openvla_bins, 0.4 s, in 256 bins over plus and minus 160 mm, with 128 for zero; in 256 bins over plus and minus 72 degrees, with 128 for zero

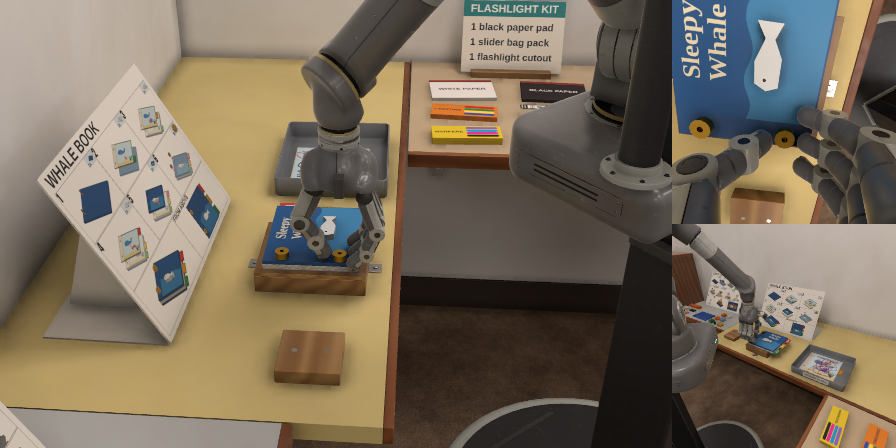R 5 34 1343, 0 85 52, 100 0 -1, 26, tips 0 -25 175, 30 22 177, 0 24 178, -30 21 177. Base. Camera 804, -1 -85 -52

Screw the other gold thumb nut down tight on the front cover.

128 127 127 128 114 119 43 128 129 129 128 128 129 128 126 129 128 128 128 128 128 128
